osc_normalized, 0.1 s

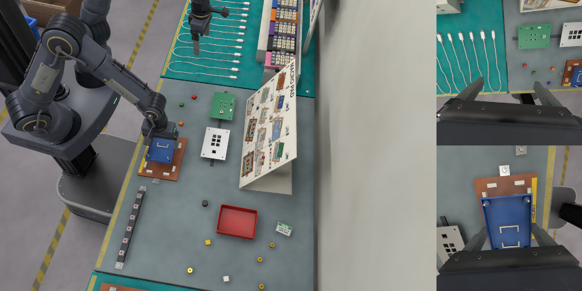R 443 -79 867, 0 0 -100, -99 -14 0, 94. L 472 303 1043, 0 0 -100, 0 -100 0, 110. Base. Camera 812 -654 1912, -14 51 -85, 96 29 2

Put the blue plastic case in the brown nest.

[0.002, -0.020, -0.022, 0.000, 0.000, 0.000, -0.53, 0.000, 0.000, 0.000, 0.000, 0.000, 0.000, -1.00, 0.000, 0.000, 0.000]
